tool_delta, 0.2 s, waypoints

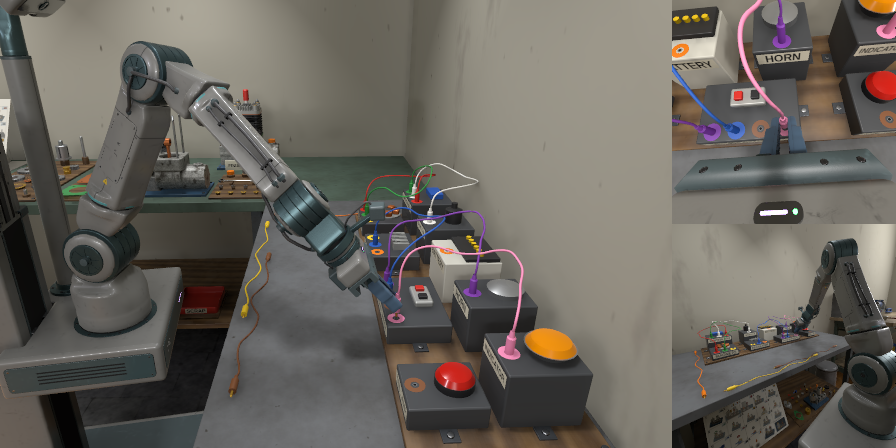R 95 413 682, 66 75 2, 4 -1 -100, 10. Camera 495, 0 37 93, 100 0 0

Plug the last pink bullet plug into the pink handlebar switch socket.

R490500511499499501490
